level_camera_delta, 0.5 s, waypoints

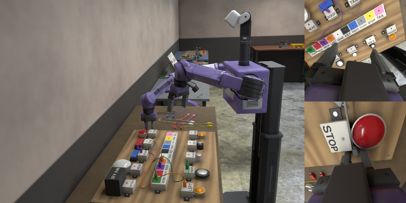R -50 719 1726, 0 100 0, -99 0 11, 28. L 107 463 1406, -13 98 16, 75 -1 66, 94. Base. Camera 749, -1 29 96, 100 4 0

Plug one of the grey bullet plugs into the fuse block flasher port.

R500500500500500500472 L499500500500500500501 B500500500
